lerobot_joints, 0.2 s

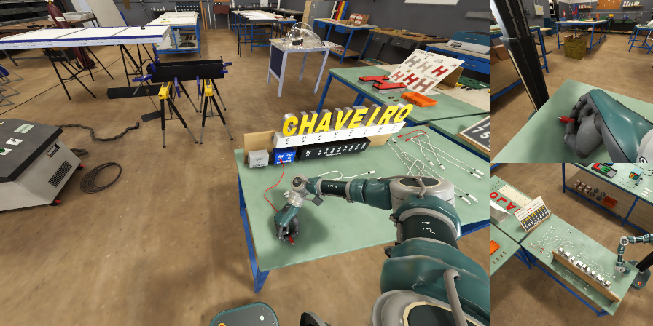R joints 63 56 -104 83 -53 76 103, 322 -234 -1, -58 -9 -81, -16 99 1, 0, tips 18 34 106, 19 56 108, 7 43 72, -10 40 64, -21 39 58. Torso joints 762. Base. Head -11 46. Camera 132 -20 665, 68 -14 -72, -20 -98 0
{"j1.pos": 63.1, "j2.pos": 56.2, "j3.pos": -103.8, "j4.pos": 83.2, "j5.pos": -53.2, "j6.pos": 76.0, "j7.pos": 103.0, "grip.pos": 0, "thumb_x.pos": 17.8, "thumb_y.pos": 34.3, "thumb_z.pos": 106.1, "index_x.pos": 18.6, "index_y.pos": 56.0, "index_z.pos": 107.9, "middle_x.pos": 6.6, "middle_y.pos": 43.1, "middle_z.pos": 72.2, "ring_x.pos": -9.9, "ring_y.pos": 40.2, "ring_z.pos": 64.2, "little_x.pos": -21.1, "little_y.pos": 39.0, "little_z.pos": 58.3, "t1.pos": 762.3, "forward.pos": 0.0, "left.pos": 0.0, "turn_left.pos": 0.0, "pan.pos": -11.5, "tilt.pos": 45.8}

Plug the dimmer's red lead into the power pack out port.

{"j1.pos": 63.0, "j2.pos": 56.0, "j3.pos": -103.8, "j4.pos": 82.7, "j5.pos": -53.1, "j6.pos": 76.2, "j7.pos": 103.0, "grip.pos": 0, "thumb_x.pos": 18.5, "thumb_y.pos": 41.4, "thumb_z.pos": 102.5, "index_x.pos": 20.6, "index_y.pos": 48.3, "index_z.pos": 103.6, "middle_x.pos": 6.6, "middle_y.pos": 43.1, "middle_z.pos": 69.3, "ring_x.pos": -9.9, "ring_y.pos": 40.2, "ring_z.pos": 61.3, "little_x.pos": -20.1, "little_y.pos": 39.5, "little_z.pos": 55.4, "t1.pos": 762.2, "forward.pos": 0.0, "left.pos": 0.0, "turn_left.pos": 0.0, "pan.pos": -11.4, "tilt.pos": 45.8}
